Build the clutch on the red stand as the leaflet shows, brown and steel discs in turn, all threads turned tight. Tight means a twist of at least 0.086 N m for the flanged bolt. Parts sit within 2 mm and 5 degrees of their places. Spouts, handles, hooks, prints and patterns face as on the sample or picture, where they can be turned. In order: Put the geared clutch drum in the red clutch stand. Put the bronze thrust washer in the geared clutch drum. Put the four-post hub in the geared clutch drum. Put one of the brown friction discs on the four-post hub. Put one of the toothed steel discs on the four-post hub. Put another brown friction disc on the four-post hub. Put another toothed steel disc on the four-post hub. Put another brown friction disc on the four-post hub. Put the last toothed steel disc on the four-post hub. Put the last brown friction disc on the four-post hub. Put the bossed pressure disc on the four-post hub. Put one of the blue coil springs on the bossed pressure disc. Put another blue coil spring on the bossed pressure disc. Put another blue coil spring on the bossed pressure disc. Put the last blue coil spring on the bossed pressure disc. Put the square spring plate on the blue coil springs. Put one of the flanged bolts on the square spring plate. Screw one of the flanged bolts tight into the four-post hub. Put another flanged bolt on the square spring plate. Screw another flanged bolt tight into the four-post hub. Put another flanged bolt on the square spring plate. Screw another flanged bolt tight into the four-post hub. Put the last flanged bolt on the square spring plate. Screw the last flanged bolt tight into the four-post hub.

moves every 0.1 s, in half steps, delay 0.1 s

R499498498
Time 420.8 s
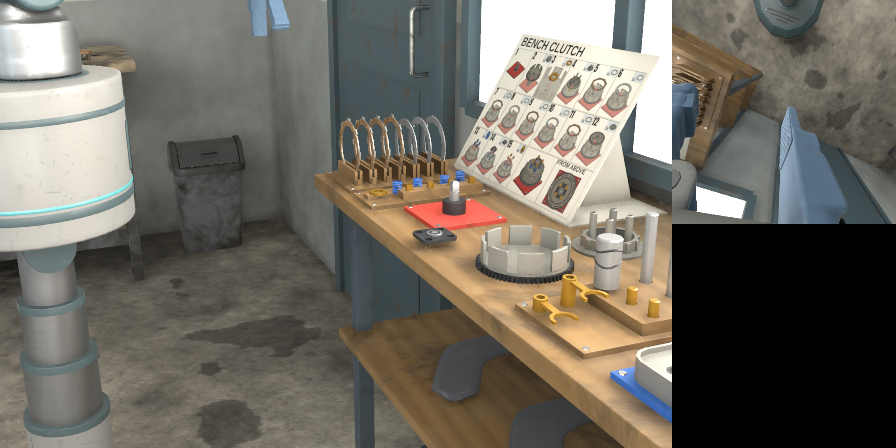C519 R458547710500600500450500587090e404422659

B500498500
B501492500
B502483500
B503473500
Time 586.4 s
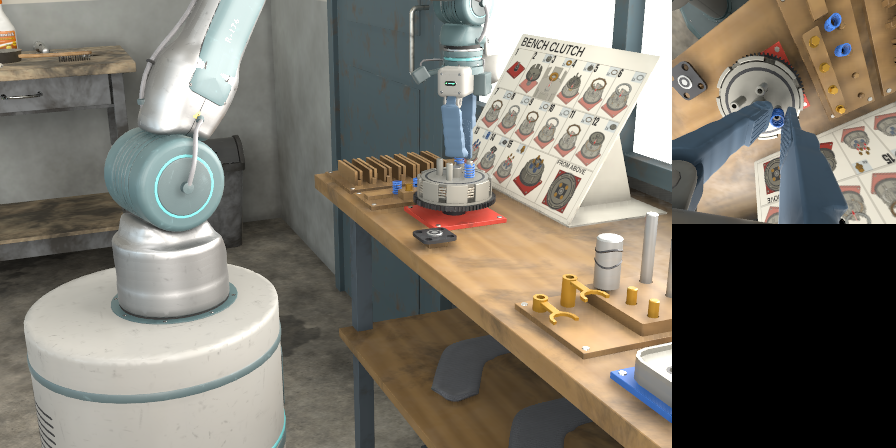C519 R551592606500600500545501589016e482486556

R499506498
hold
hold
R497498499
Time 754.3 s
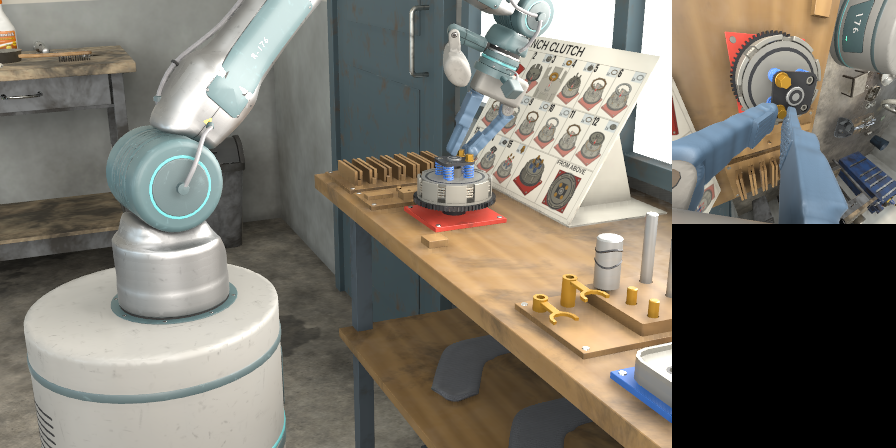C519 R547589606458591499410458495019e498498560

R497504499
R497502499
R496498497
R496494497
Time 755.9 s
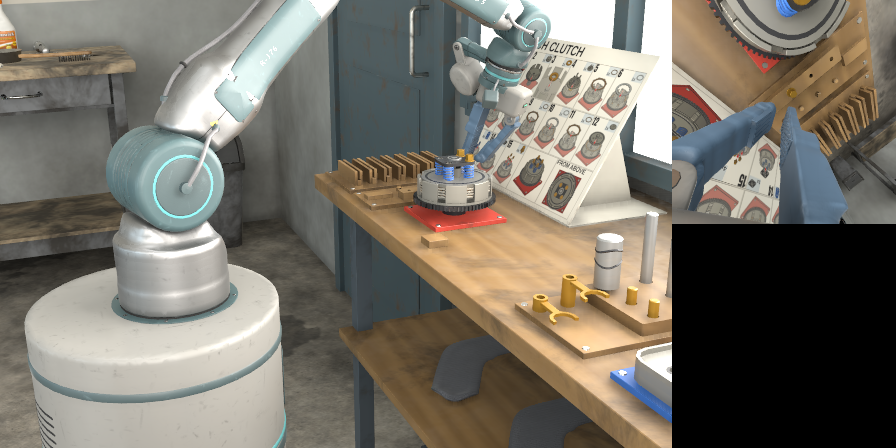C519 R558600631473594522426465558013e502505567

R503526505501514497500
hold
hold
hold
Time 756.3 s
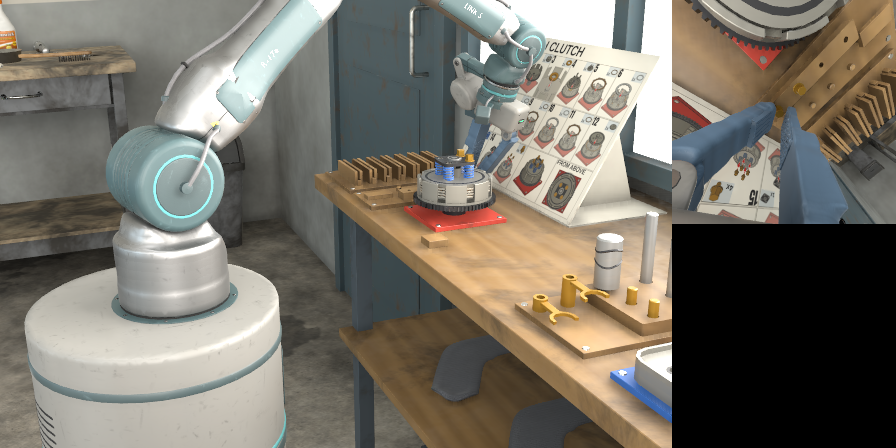C519 R559604632475594524430465562013e502505567

R495506503
R492514506500502500500
R492518506
R496514502
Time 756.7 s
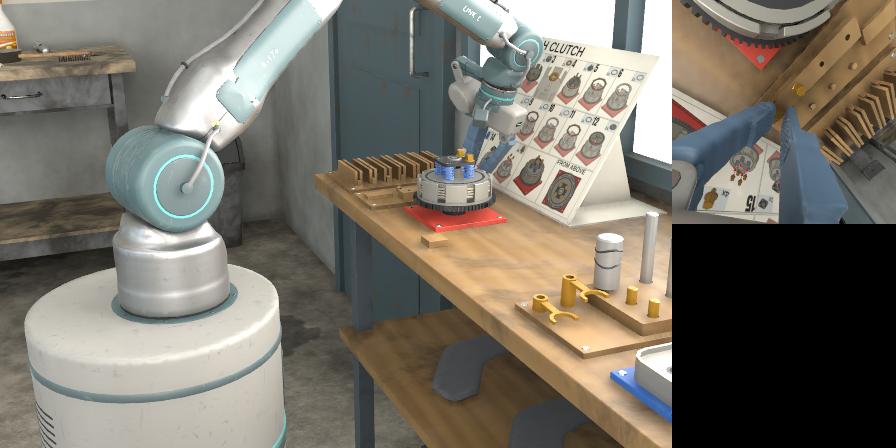C519 R558607633475594524430466563013e502506568

R499512498502500499500
R498508496
R498504496
hold
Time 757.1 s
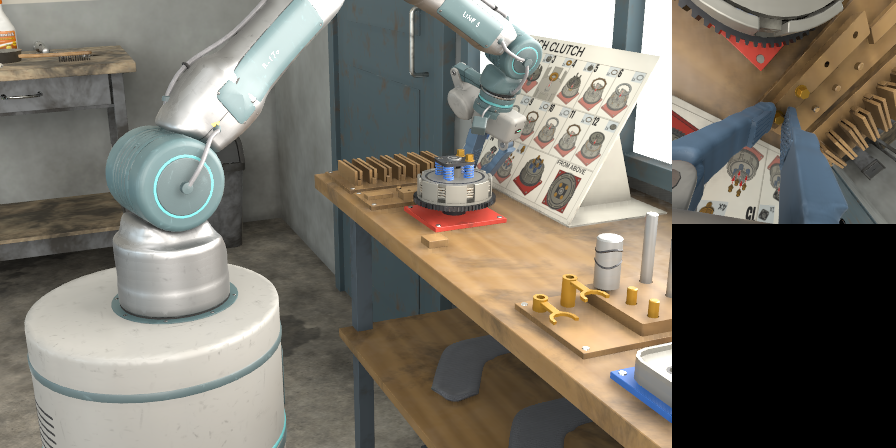C519 R558608633476594525430465563013e502506568

hold
R499500498500500500488
hold
hold
hold
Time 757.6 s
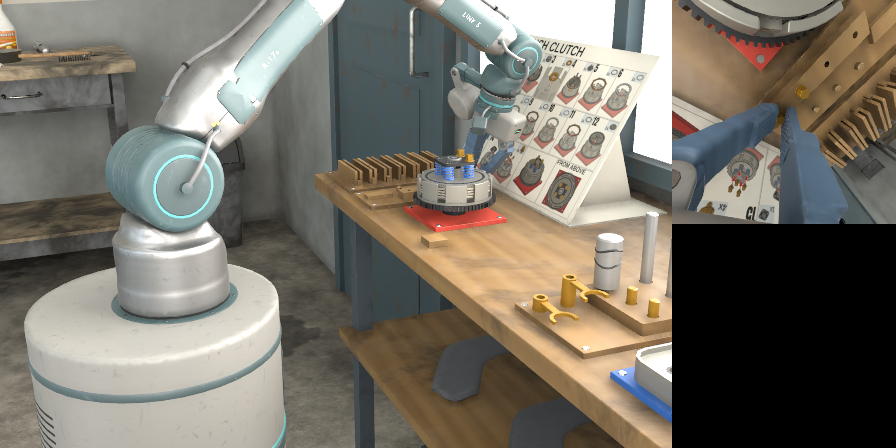C519 R558608633475594525430465563009e503507568

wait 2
R499494498
R499488498
R498482496
R498480496
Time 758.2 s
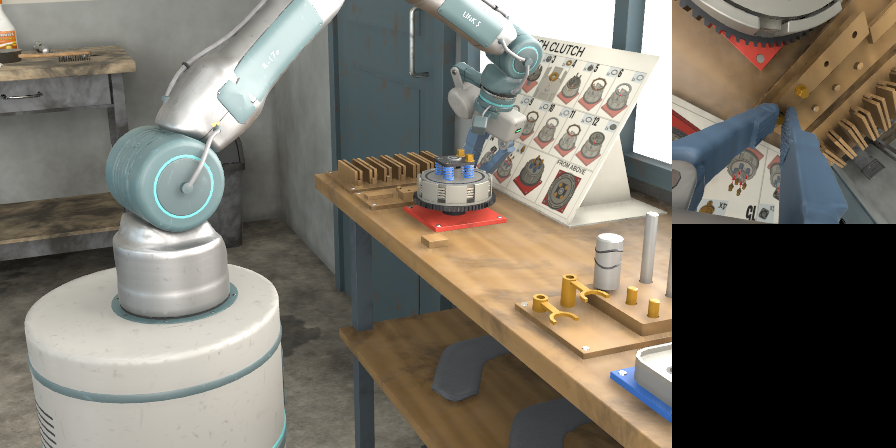C519 R558607633476594525430465563009e502506568

hold
hold
hold
hold
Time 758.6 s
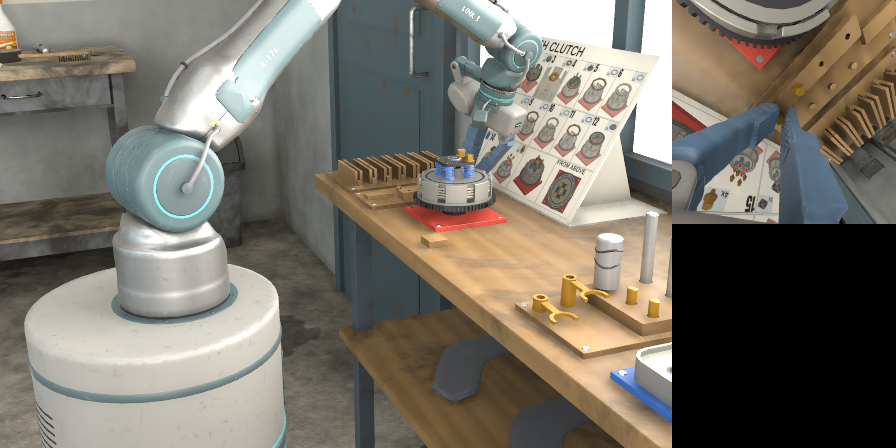C519 R558606633476594525430465563009e502505568

R497484499
R496468497
R496450491
R494442483
R491438476500502500500
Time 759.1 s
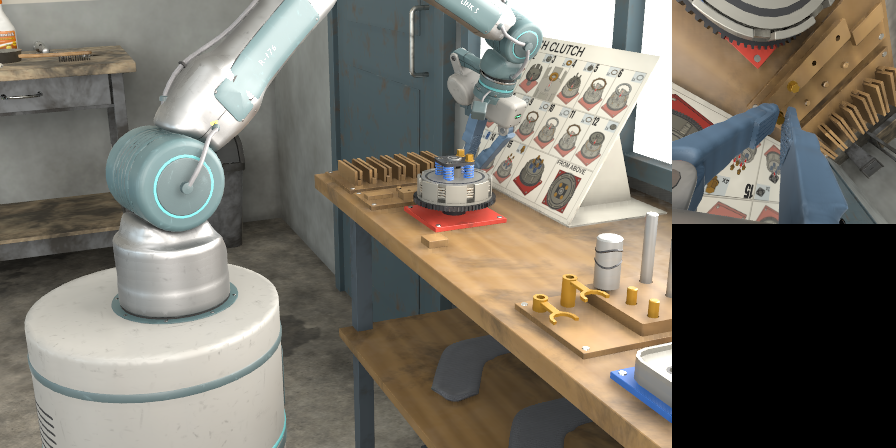C519 R557599632476594525430465563009e499502566

R487440468
R483444459499502503500
R482448453499502503500
R481456447501502502500
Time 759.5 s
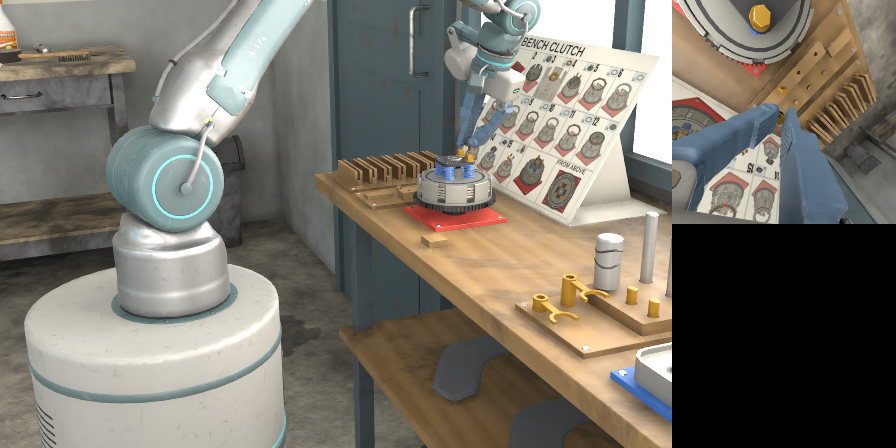C519 R555587625476594525431465564009e494495559

R478462444501502502500
R476470441
R475476439498502501500
R476484436500502500500
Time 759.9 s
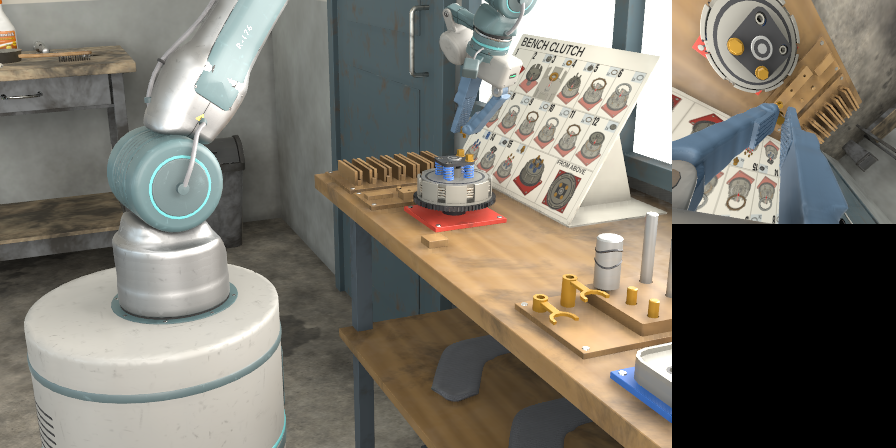C519 R550580614475593527433464564009e487488551

R475492434500502500500
R473500435
R475508439499502503500
R478514449
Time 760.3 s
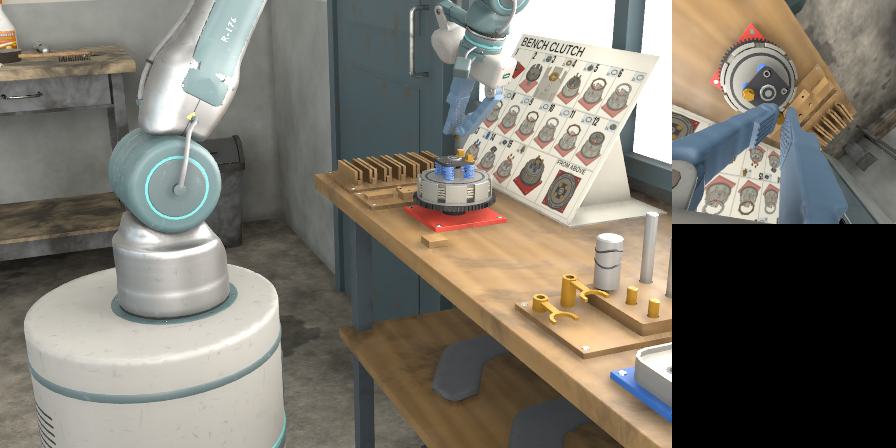C519 R545580601476593527434464565009e481483544

R484518461
R489520477
R494518487
R498512496
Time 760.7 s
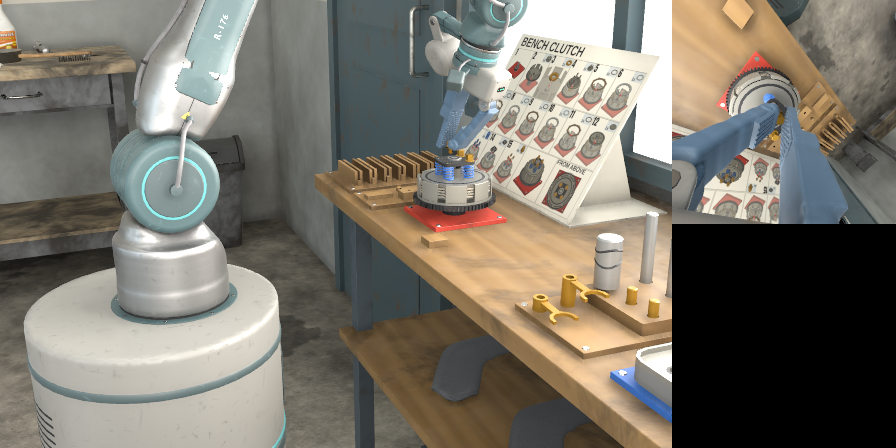C519 R542584594475593527434463566009e480482542

R497502499
hold
hold
hold
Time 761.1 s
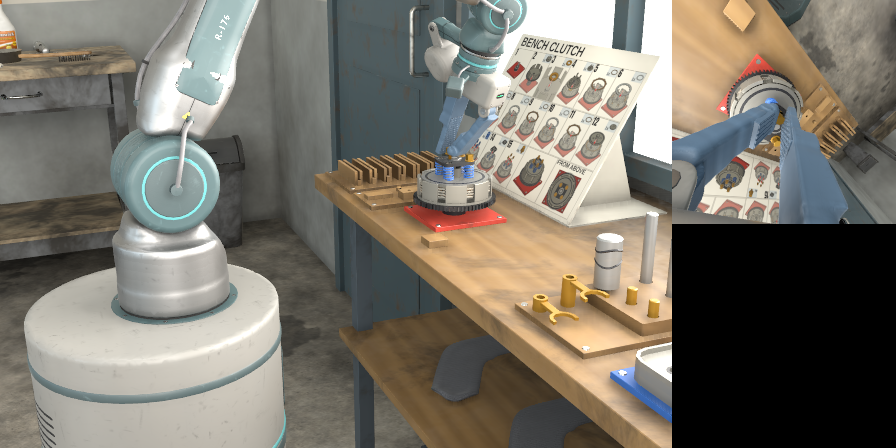C519 R542585594475593527434463566009e480482542

hold
R498498501
hold
R498498501
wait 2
R498502501503500501500
R498506501504500505500
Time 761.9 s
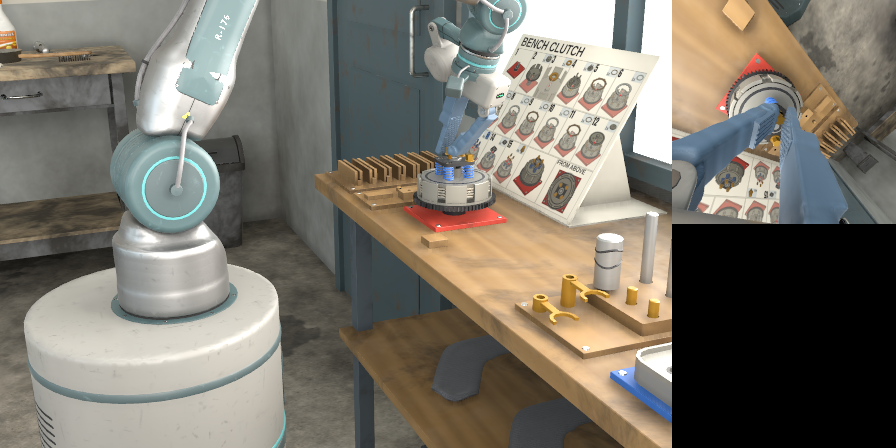C519 R542585594475593528435463566009e481482542

R497508499
R497508499
R497508499
R497508499
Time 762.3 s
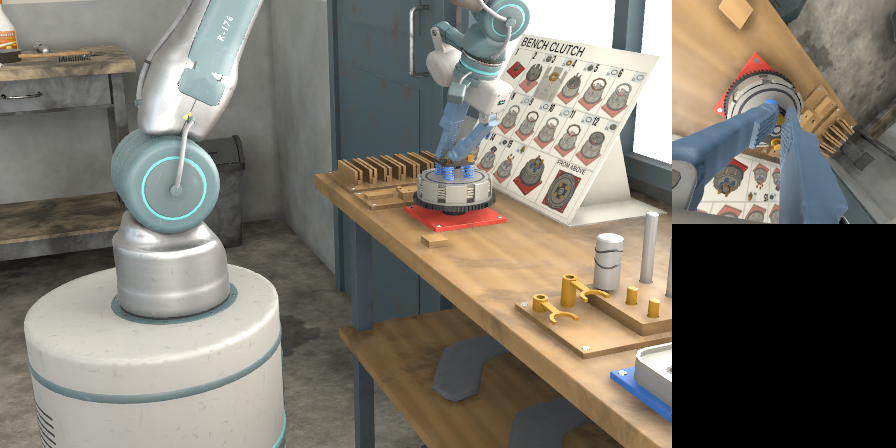C519 R542587594473592529435461565009e482483543

hold
hold
R501500502500534500500
R504500503500568500500
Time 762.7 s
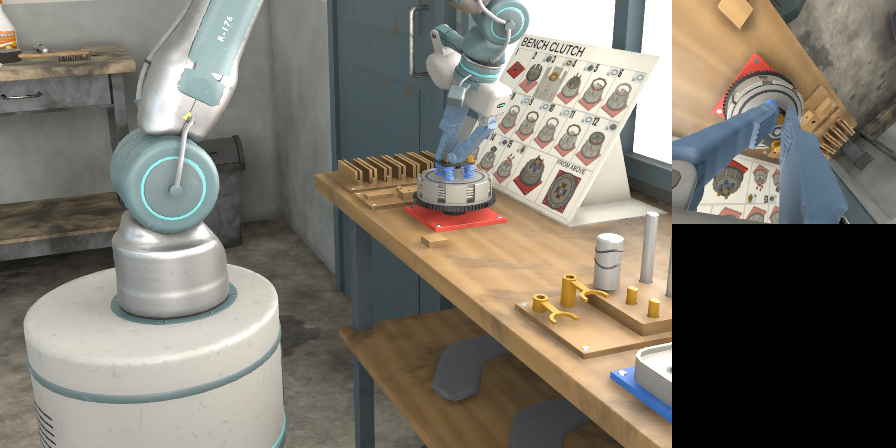C519 R542588594475592531441460570009e481483542

R505500502500594500500
R507500501498604501500
R507500501498610501500
R508500498498610501500
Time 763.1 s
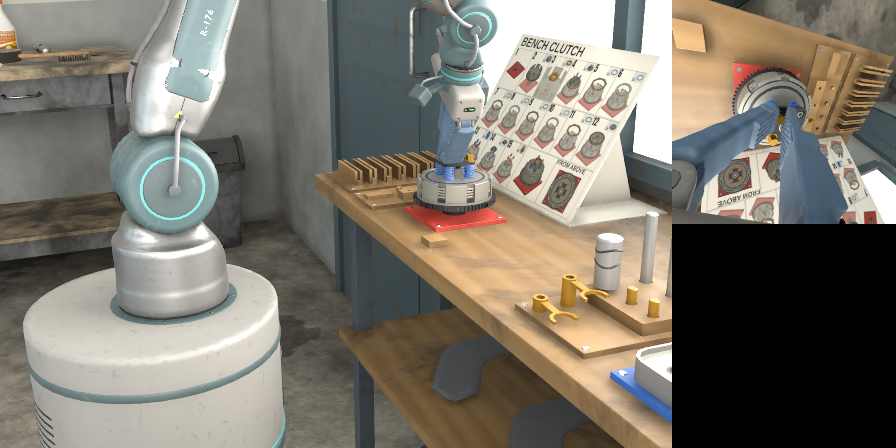C519 R544588595501592539501460592009e470477538

R505500497501598502500
R505500496501586502500
R503500496500580500500
R503500496500574500500
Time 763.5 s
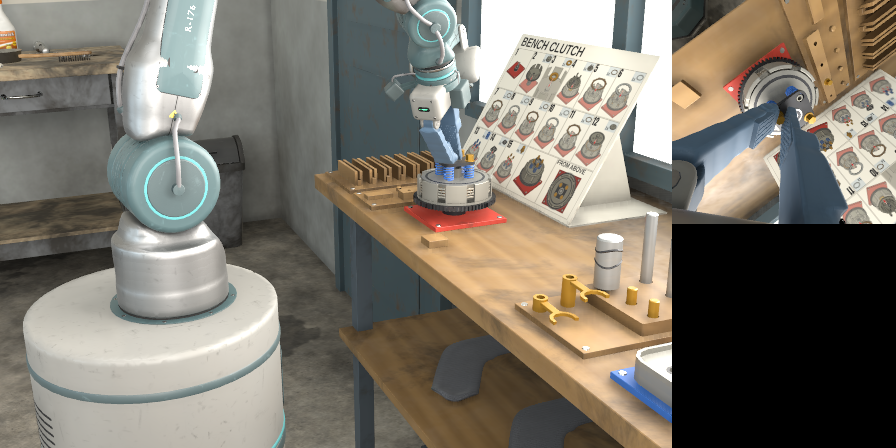C519 R545588594525592531557461572009e461475536

R501498497500570500500
R500498496501568502500
R500500496500568500500
R500500496500570500500
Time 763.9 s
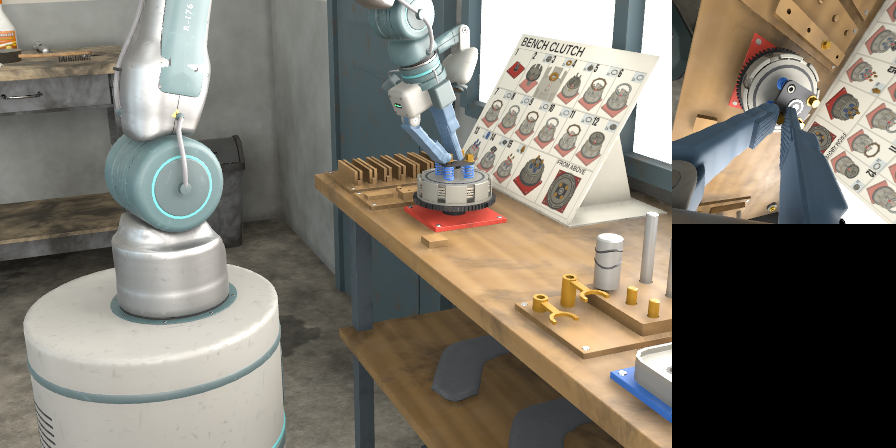C519 R546588593536592515584461536009e459475538

R499500494500572500500
R499500494501570502500
R499500494501564502500
R498500496500544500500
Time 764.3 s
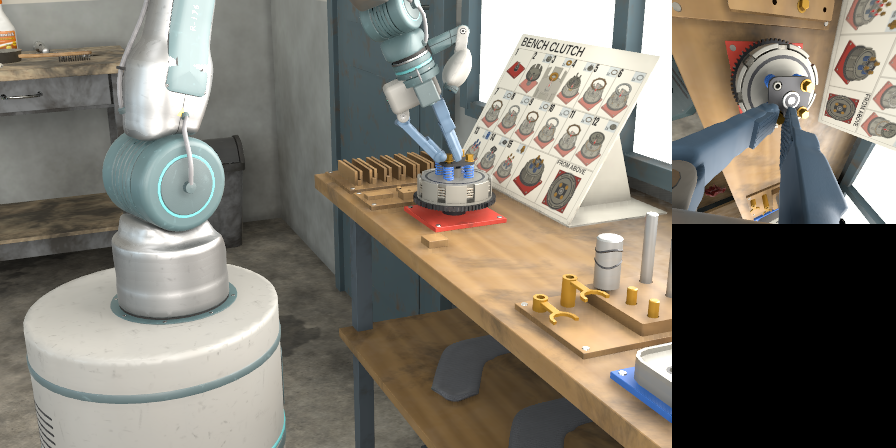C519 R546588592539592497592461492009e461476543

R499500498500520500500
hold
hold
R500500500500500500510
R500500500500500500504
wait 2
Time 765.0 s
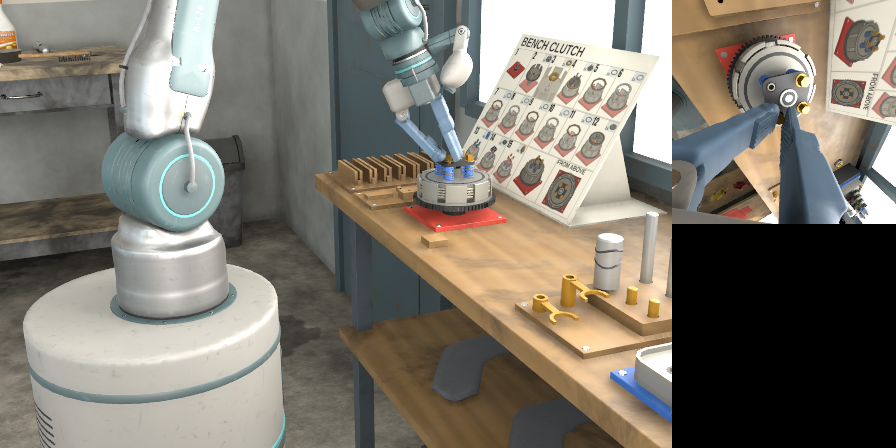C519 R546588592539592493591461484009e462476544

hold
hold
R496498497
R496494497
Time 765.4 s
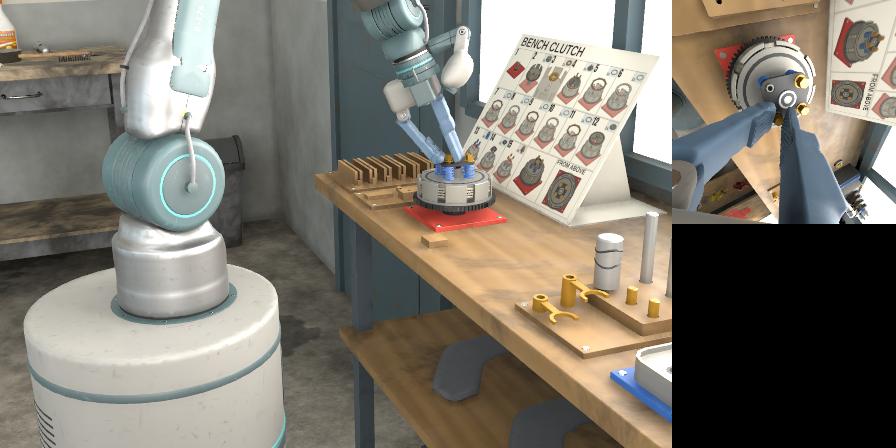C519 R546588592539592493591461484013e462476544

R496488497
R496478497
R496474497500500509500
R492480497503500530500
